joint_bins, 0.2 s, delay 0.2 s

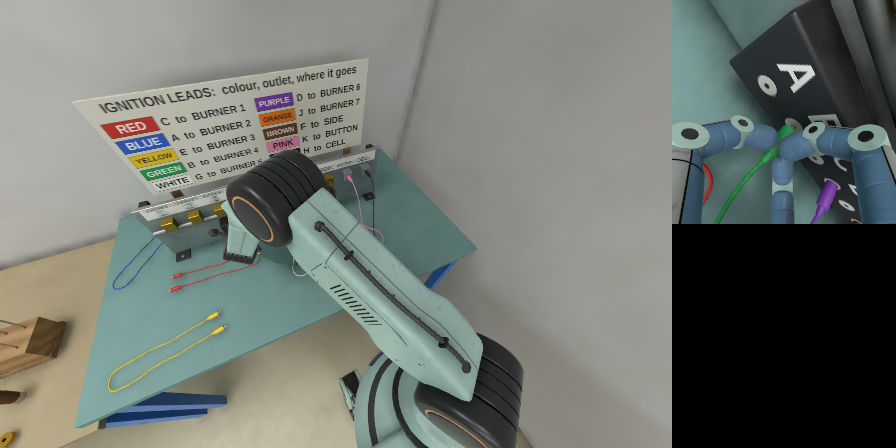R joints -33 50 97 56 -30 28, 615 297 886, 76 3 -64, 34 -87 36, 6, tips 0 -14 132, 4 2 126, -13 6 132. Torso joints 301. Base. Camera 40 181 1547, 57 -24 -78, -38 -92 0

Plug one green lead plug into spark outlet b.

128 128 129 128 128 129 16 128 122 130 129 129 127 122 133 132 128 128 128 128
